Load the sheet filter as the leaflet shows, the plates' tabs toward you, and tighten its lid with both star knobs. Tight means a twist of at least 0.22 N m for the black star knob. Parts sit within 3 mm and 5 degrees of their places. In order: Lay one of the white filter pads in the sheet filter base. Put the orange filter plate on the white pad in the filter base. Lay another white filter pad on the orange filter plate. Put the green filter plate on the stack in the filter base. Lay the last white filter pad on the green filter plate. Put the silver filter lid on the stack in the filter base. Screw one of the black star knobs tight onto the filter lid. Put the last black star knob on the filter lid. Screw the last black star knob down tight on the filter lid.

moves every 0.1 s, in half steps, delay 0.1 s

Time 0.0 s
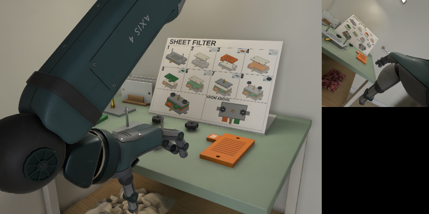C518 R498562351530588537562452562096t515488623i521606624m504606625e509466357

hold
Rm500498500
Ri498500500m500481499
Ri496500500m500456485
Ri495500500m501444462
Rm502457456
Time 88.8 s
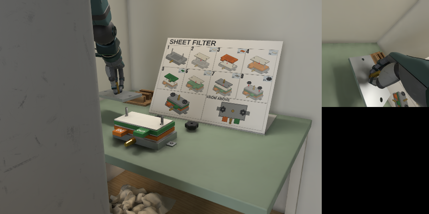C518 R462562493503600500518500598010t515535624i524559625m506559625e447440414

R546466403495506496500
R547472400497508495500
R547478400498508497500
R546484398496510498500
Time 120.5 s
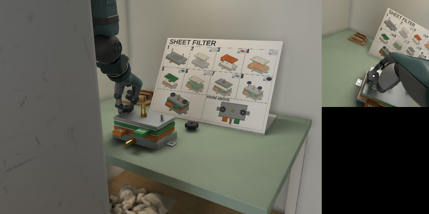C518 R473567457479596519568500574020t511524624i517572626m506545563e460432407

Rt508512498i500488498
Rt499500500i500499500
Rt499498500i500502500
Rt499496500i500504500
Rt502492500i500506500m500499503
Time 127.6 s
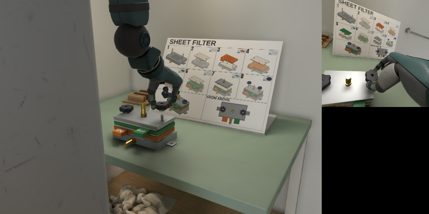C518 R501559438484593533590500544021t515522624i516572625m507544563e477425394

R500502500
R500508500
R501512497499498498500
R501512497
R500512500
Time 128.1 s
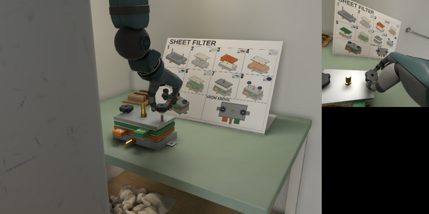C518 R501561438484593533589500545021t515522624i516572625m507544563e477426394

R500512500
R500512500
R500512500
R500512500
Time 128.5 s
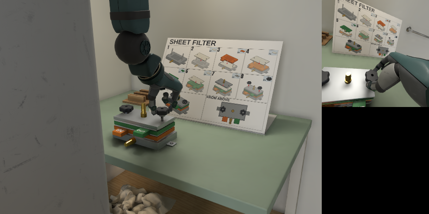C518 R501563438484593533589499545021t515522624i516572625m507544563e478428395

R500512500
R500510500
R500508500
hold
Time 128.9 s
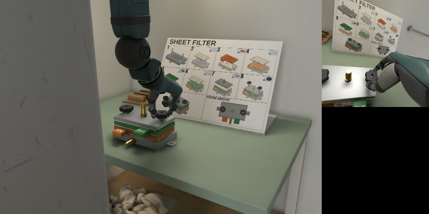C518 R501566438484593532589500545021t515522624i516572625m507544563e478431396

hold
R500500500t501510498i501490498m500501500
Rt500502500i500498500m500501500
R501500504492490495500t500498500i500501500m500499500
R500502507483480492500t500497500i500504500m500499500
R498502508481474489500t500497500
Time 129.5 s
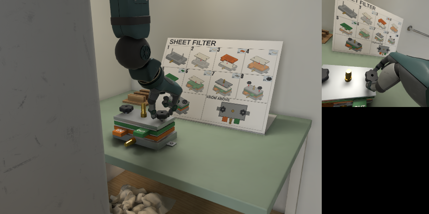C518 R501566438484594531588499547023t515520624i515573625m507544563e478431396

R499500506481472489500
R498498504482472488500t500499500i501500500
R498498504484472487500t500499500i499500500m500500505
R498500504486472485500i499500500m500500506
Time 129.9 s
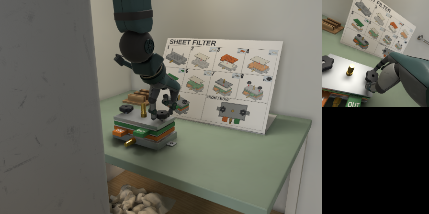C518 R501566439488598515578500563027t515518624i516576625m507544563e477429396

R498500504487474487500m500500506
R497500502487474487500m500500506
R495500508488474486500m500500505
R494500535493478490500
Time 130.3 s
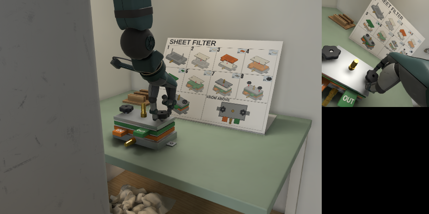C518 R501566439496600503564500577027t515517624i515576625m507543570e476428397

R486500552498484497500m500500502
R464500511
R456500455t501507500
R497500423500510500500
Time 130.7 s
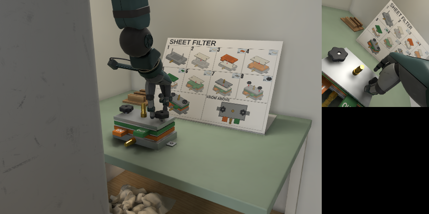C518 R497566444500600500554500584030t515514625i515576625m507543574e473428399

R553498435500520500500
R581502488
R571500542i499484500
R510498574500492500500i500495500
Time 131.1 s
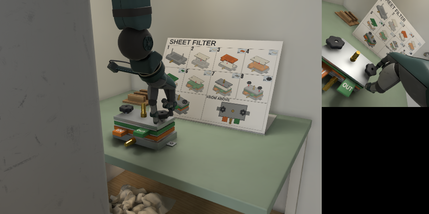C518 R503566434500600500561500579029t516518625i515580625m507543574e477428395

R447500565500484500500i500499500
R420500509502486499500i500502500
R434498454t515515501
R495502422500510500500
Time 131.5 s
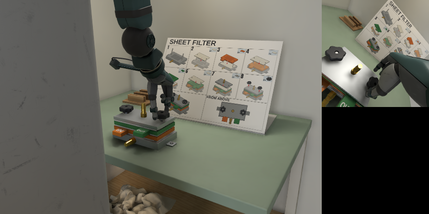C518 R498566444500600500555500584034t511510625i515575625m507543574e473429399

R554500433500520500500t501502500
R581502488498516501500i499493499
R569500543t498499500i499485499
R511498576500492500500i500494500
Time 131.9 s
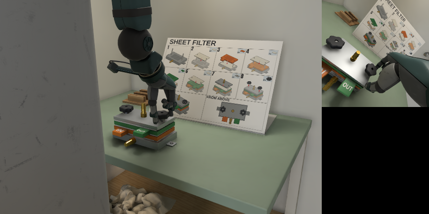C518 R503567434500600500561500579029t516518624i515580626m507543574e477428395

R449500564500484500500i500499500
R420500509502486499500
R434498454t514516501
R495502422500510500500i500501500
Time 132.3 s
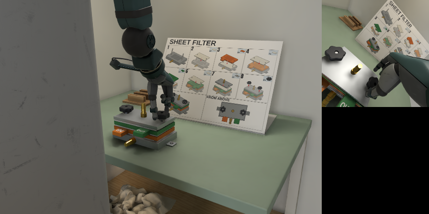C518 R498566444500600500555500584034t511510624i515575625m507543574e473429399

R554500433500520500500t501502500
R581502488498516501500
R569500543498506501500i498485500
R510498574500492500500t499499500i499494500
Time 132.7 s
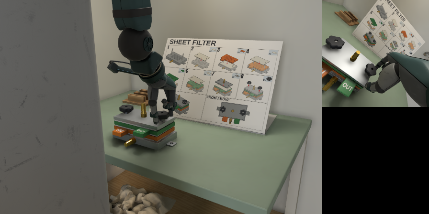C518 R503567434500600500561500579028t516518624i515580625m507543574e478428395

R449500564500482500500i500499500
R420500509502484499500
R434498454502496499500t514516501i500502500
R493502423500510500500i500501500
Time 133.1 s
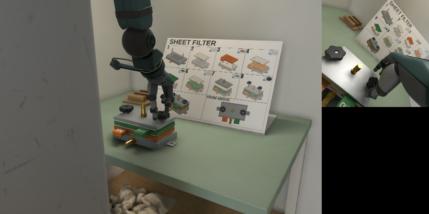C518 R498566444500600500554500584034t511510624i515575625m507543574e473429399

R554500433500520500500t501503500
R581502488498516501500t499499500
R569500543i499485499
R510498574500492500500i500494500
